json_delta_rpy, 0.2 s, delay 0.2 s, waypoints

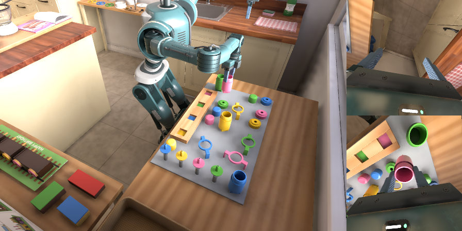R 407 -72 149, 1 0 -100, 41 91 0, 47. L 430 416 340, 0 0 -100, 0 100 0, 110. Base. Camera 441 -1120 791, -23 70 -68, 95 32 0

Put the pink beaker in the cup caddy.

{"right": {"position": {"x": -84.7, "y": -13.9, "z": -8.0}, "rotation": {"roll": -0.1, "pitch": 0.2, "yaw": -28.8}, "grip": 0.37}, "left": {"position": {"x": 0.0, "y": 0.0, "z": 0.3}}, "base": {"forward": 0.2, "left": 0.3, "turn_left": 0.0}}
